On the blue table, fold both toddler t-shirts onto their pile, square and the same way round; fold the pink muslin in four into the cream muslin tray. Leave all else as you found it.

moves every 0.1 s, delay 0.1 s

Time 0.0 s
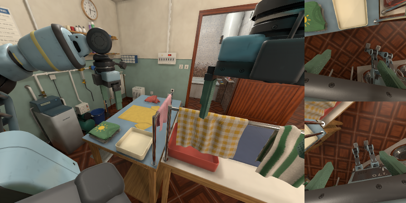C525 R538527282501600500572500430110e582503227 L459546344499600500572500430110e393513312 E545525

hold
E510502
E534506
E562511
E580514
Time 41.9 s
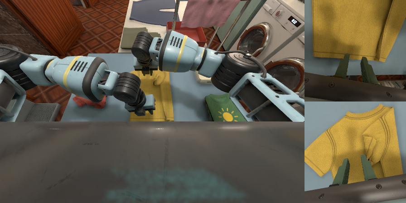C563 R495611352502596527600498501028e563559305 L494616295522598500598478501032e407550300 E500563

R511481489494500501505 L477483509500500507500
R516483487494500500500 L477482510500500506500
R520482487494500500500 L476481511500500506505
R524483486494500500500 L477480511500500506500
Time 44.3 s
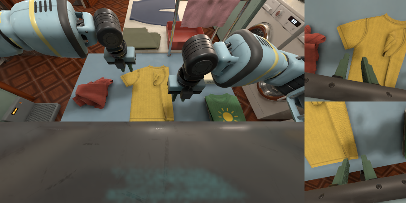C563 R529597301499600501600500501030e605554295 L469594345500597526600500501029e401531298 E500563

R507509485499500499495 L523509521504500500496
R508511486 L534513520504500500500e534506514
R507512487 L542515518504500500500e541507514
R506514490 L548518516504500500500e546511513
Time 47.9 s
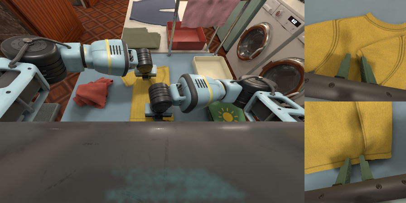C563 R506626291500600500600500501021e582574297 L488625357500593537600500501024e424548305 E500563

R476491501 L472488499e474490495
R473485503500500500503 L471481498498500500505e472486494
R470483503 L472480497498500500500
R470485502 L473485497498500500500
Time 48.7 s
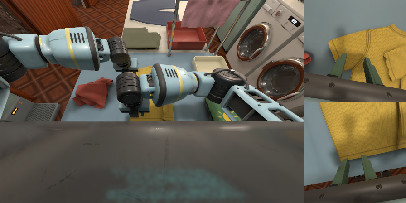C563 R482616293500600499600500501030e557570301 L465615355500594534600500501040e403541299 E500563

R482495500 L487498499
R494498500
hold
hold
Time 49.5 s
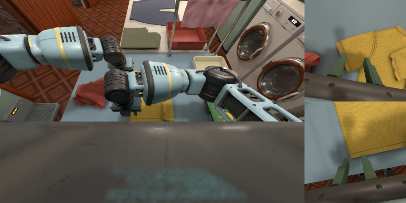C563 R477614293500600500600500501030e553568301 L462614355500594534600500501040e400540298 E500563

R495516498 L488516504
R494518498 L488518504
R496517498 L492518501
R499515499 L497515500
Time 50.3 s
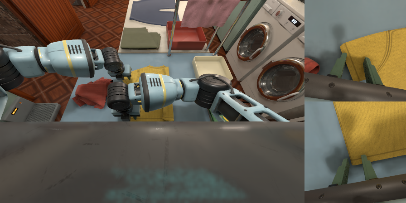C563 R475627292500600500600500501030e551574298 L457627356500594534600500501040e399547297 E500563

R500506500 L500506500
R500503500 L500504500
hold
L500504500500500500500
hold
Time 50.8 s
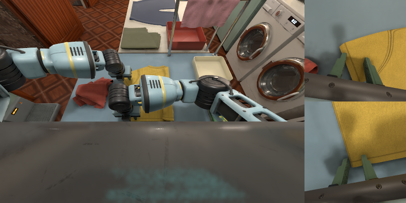C563 R475629292500600500600500501030e551575298 L457628357500594534600500501040e399547297 E500563

hold
R501502500 L501504500
R502502500500500500495 L503503500500500500490
R502502500 L504503500500500500490
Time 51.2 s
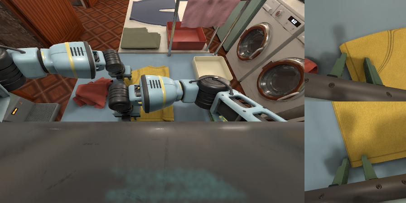C563 R475629292500600500600500501030e551575298 L457628357499594534600500501041e399547297 E500563

R503502500500500500490 L504503500499501499490
R503502500 L503503500
R502502500500500501497 L503503500500500500490
R503502500 L504503499500500500490
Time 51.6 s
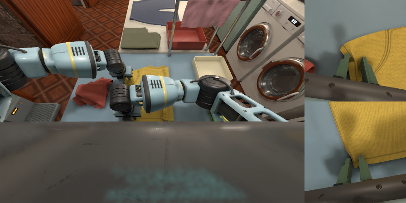C563 R476629292500600500600500501015e552575298 L459628357500594534600500501017e401547298 E500563

R503502500500500500493 L504503499500500500495
R503502500500500500493 L504503500
R502502500 L504503500499500499494
R503502501499501500495 L504503499499500499494e504498502
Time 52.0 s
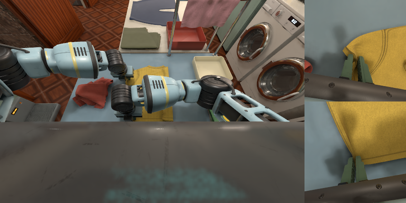C563 R477629292500600501600500501005e553575298 L460628357500594534600500501004e402548298 E500563

R503502501 L504503499
hold
hold
R501502500
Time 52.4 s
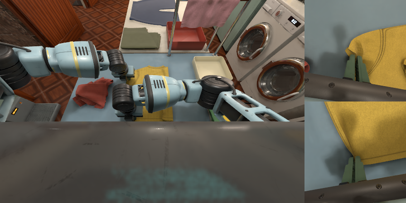C563 R477629292500600500600500501003e554575298 L461628357500594534600500501004e403547299 E500563

hold
L500503500500500500495
hold
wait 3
R501500500500500501500 L501498499
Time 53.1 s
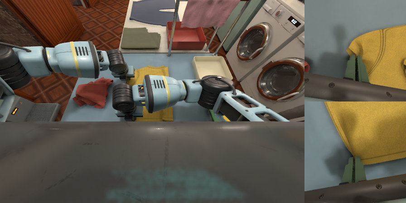C563 R477629292500600500600500501003e554575298 L461628357500594535600500501003e403547299 E500563

R501496500 L503492499
R502492500500500503500 L505484500
R502489500500500504500 L506479500
R503489500500500505500 L508479500
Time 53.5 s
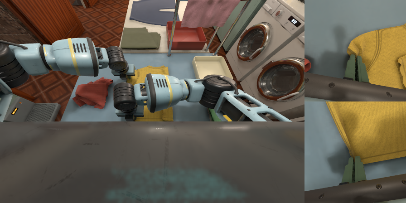C563 R478626292496600500600504501003e557575299 L463622356500594534600500501003e402544299 E500563

R503490500500500505500 L510482500500500501500
R504493500500500505500e513497502 L511486500500500502500
R504494500500500506500 L513488501500500503500
R505495500499500507500 L515489500500500504500
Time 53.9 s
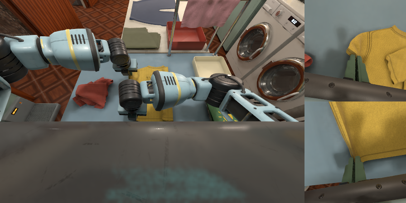C563 R479623292489599500599511501003e561574299 L467616356498594535600501501003e405542300 E500563

R507496500499500507500 L517490500500500505500
R508496500500500507500 L519490500500500505500e525491509
R509496500500500507500 L520491500500500505500
R510497500500500507500 L521492500500500505500
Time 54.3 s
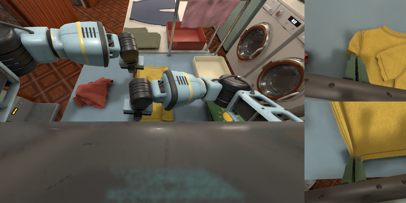C563 R482620292479598500598521501003e569575299 L475611356492594534600508501003e413539303 E500563

R509497500500500508500 L521493500500500505500
R509498500500500508500 L521495500500500505500
R509499500500500507500 L521498500500500505500
R508500500500500507500 L520500500500500506500
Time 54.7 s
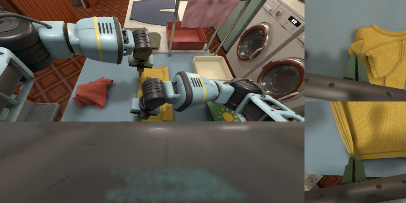C563 R487619292467594500594533501003e581578296 L485608357484593534599516501003e427537306 E500563

R507501500499500508500 L520502499500500507500
R507502500499500509500 L520504500500500507500e533499501
R508503500500500509500 L520506500500500508500e535502500
R508503500500500508500 L519506500500500508500e535506499
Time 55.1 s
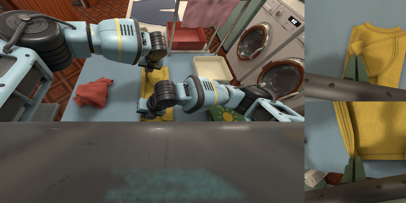C563 R490620292456590500590544501003e591580291 L493610357475591534596527501003e441538307 E500563

R507503500500500508500 L519509499500500508500e533509496
R506503500500500508500 L517508500501500507500e532507495
R506504500500500509500 L516510500501500507500
R506505500500500509500 L515511500500500507500
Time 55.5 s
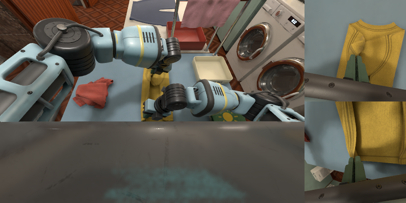C563 R493621292447585500585553501003e597582287 L500613357466588534593536501003e452541306 E500563

R506505500500500509500 L515513500500500507500
R506506500500500509500 L513515500500500507500
R506506500500500508500 L510512500500500506500
R504504500500500505500 L505506500
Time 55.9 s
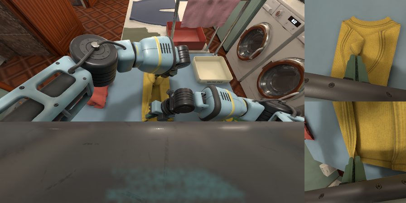C563 R496624292435576500576565501003e607585279 L506619357456583533589546501003e468548301 E500563

hold
hold
hold
hold
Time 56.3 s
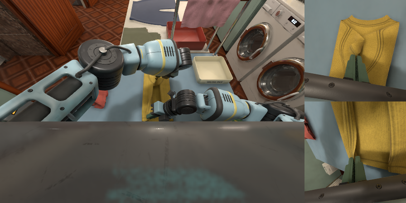C563 R496624292434575500575566501003e608585278 L507620357456583534588547501003e469549300 E500563

hold
hold
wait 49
R500501500 L500503500501501497500
R500503500500500499500 L499506500501501493500
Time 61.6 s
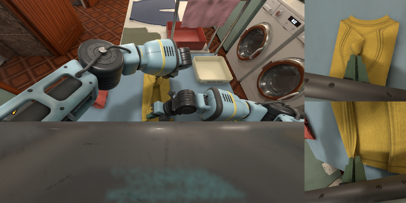C563 R496624292434575500575566501003e608585278 L507619357456583534589547501003e469549300 E500563

R500503500 L498506500501501491500
R500502500499500498510 L499504500501501491510
R501500500499500495506 L500502500501500492506
R500498500500500492508 L500500500501500493510
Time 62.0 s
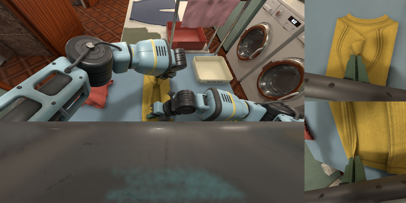C563 R496625292436577499577564500013e606585279 L506622357467587536594535500013e460548304 E500563

R500497500501500490500e487492516 L500500500501501494500
R500497500500500489504 L500500500501500493510
R501498501500500487500 L501501500500500492500
R502500501500500486500 L502501500500500491500e486497503
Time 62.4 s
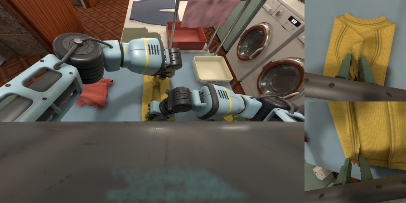C563 R496624292447584499584553500020e602582284 L506622357475589538596527501022e455547305 E500563

R503502500500500484500 L504503500500500490500
R504504499500500483500 L507503500500500490500
R505503500501500485500 L509504500499500491500
R506502501501500488500 L512502500500500492500
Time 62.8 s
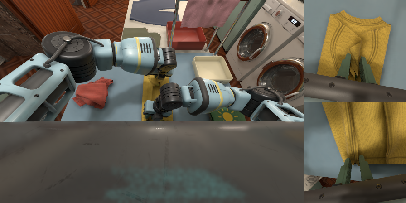C563 R498625292470595499595530500020e590579292 L509623357489592538599511501022e449548306 E500563

R508502500500500492500 L516501501500500494500
R509502500500499495500 L519500501500500497500
R510502500500500496500 L521501501500500498500
R510501500500500495500 L521500500500500497500
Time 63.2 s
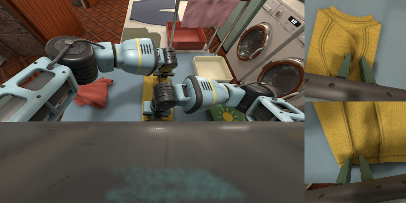C563 R501626292480598500598520501020e588577294 L516624357496593538600504501022e453550305 E500563

R510500500500498495500 L518499500500500497500
R509497500500496496503 L514497500500500498500
R509489500501492496500 L511490500e507493499
R508482500501488496500 L508482499500501500500e502487500
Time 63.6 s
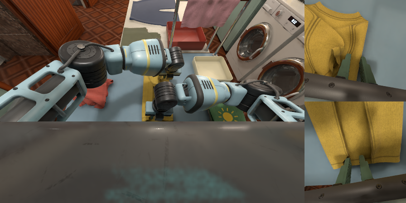C563 R505625292487599499599513505023e589575295 L523623357499593537600500501022e458550304 E500563

R509481500502485496500 L503479498499504501500e499486502
R511485500502484497500 L498481497497507502503
R515488500502484498500 L489483498496511503500
R515490500503485499500e513485500 L484485498496512503500
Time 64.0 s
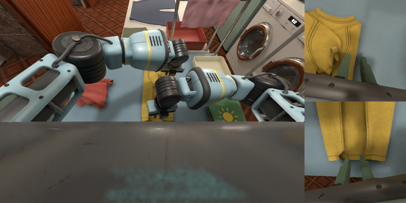C563 R510618292492600500596508527023e591568297 L523614356501594535600502493025e455544305 E500563

R510494499502491499503 L488491499497508502500
R503498500500497500500
hold
R500500500500500500500
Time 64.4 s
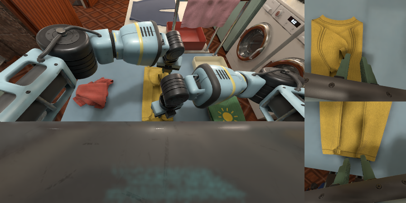C563 R513616292492600501593506537026e594566297 L519611356502595531599504483025e452543306 E500563

hold
hold
hold
R508497500501493500500 L487495498498506502500
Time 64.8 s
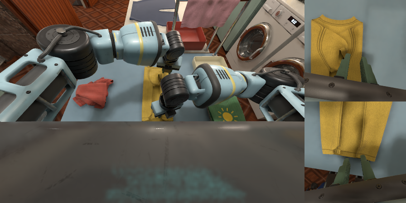C563 R513616292493600502592506538026e593566297 L519611356501595531599504483025e452543306 E500563

R517493499502486499503 L474489496495511504503
R519492499503484499500 L467486495494513504500
R517494499503483499500 L468488494495514504504
R515496499503483499500 L469491493495514504500
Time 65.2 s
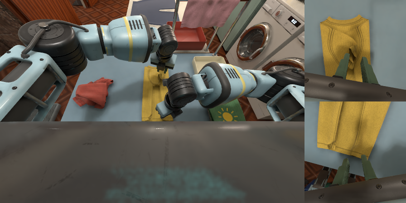C563 R519613292493600504584504555029e600562295 L509607354501597525594507468029e439540307 E500563

R513497499502484499500 L471493492494514504500e475491500
R509498500502484499500 L474494490495516504500
R505499500502484500500 L476496486496517502500
R503500500501485501500 L477496480497518501500
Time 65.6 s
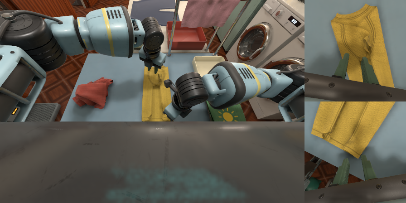C563 R524612291493600506568501574029e605560294 L497604350501598517584508447029e427536306 E500563

R503500500501485502503 L477497474497519501500
R503500500501485502500 L478497469497520500500
R503500500501485502500e509494496 L478498465497519500500e466495491
R502500500501485502500 L479498462497519500500e470495490
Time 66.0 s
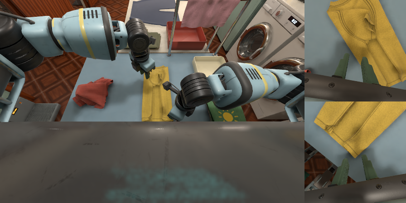C563 R525612291490599506552501586032e608559292 L489603340505599513568506427029e416536304 E500563

R502500500501485502500 L481498460497519500503e471496489
R502500500500485502500 L485499461497519500500
R501500500500486502500 L488499463497519501500
R501500500501487502500 L492499467497518500500
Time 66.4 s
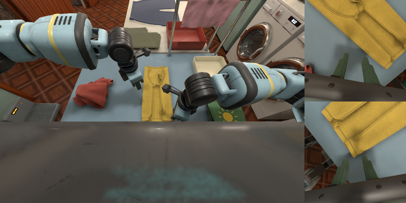C563 R526612291485599504529501596032e611557290 L480602321508599507542503409032e402534299 E500563

R500501500501488502500 L496500471498516499500
R500501500500491501500 L501503473499513499500
R499501500500494500500 L504505475500510498500
R498502500500495500500 L508508477500508497500e500503500
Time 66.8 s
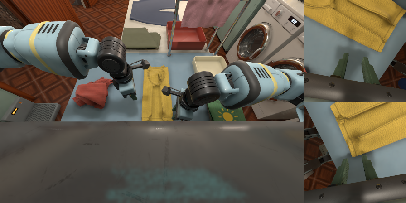C563 R526612291483598502513500599032e612557290 L479602309510599503521501402032e399536297 E500563

R497503500500494500500 L510510478500507497500
R497503500500494500500 L514512478500508498500
R497503500500495500500 L517514479500508497500
R497503500500495500500 L520514480500508497500
